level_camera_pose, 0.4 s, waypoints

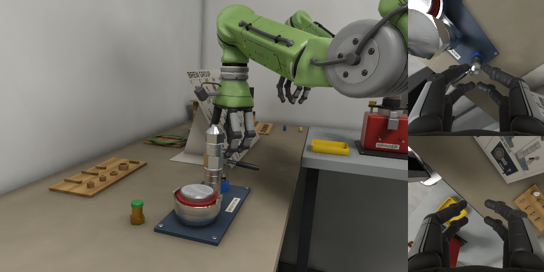R 318 116 1137, 0 100 0, -47 0 88, 31, tips 18 -23 146, 18 24 147, -18 24 147, -18 -24 147. L 65 183 682, 1 100 0, -45 0 89, 23, tips 18 19 146, 18 -19 146, -18 -9 142, -18 9 142. Base. Camera 287, 1 22 97, 100 -3 0
R579529534500600500453500588031t500500500i500500500m500500500r500500500 L516546421501600500455500589023t500500500i500500500m500500500r500500500 B500500500

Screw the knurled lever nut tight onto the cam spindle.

R580529534500600500452500588031 L513546423500600500402500519026t500502500i500499500m500490503r500511503
